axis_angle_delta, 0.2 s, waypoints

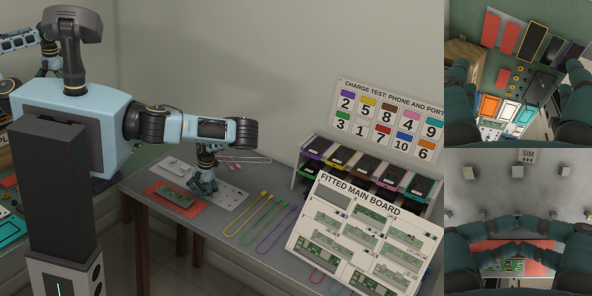R 361 -312 857, -8 3 -100, -34 -94 0, 0, tips 19 -9 109, 19 8 109, -19 7 109, -19 -7 109. L 418 320 1177, 0 0 -100, 0 -100 0, 112, tips 19 66 131, 19 -66 131, -19 -66 131, -19 66 131. Base. Camera -1015 -670 1982, 83 18 -53, 25 -96 7

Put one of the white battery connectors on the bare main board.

right position: -0.3 0.6 1.1; gripper: 0.0; thumb: 0.0 0.1 -0.1; index: 0.0 -0.2 -0.1; middle: 0.0 0.0 0.0; ring: 0.0 0.0 0.0
left position: 0.0 0.0 0.0
base: 0.0 0.0 0.0
